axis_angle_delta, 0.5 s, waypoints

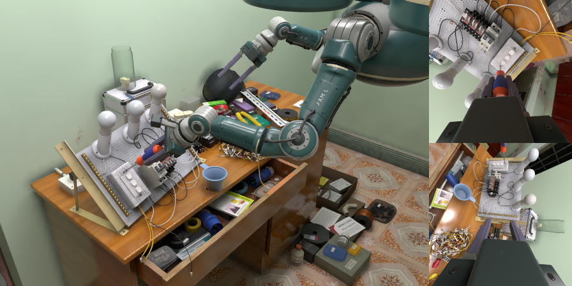R 439 96 431, 43 57 -69, 75 19 63, 42. L 406 464 334, 74 17 -66, -60 62 -51, 25. Camera -317 1025 909, 56 -65 -51, -75 -66 0

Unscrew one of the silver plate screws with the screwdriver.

right position: 0.0 0.0 0.0
left position: 0.2 0.0 0.1; rotation: -0.74 -0.15 0.66 69.2; gripper: 0.0
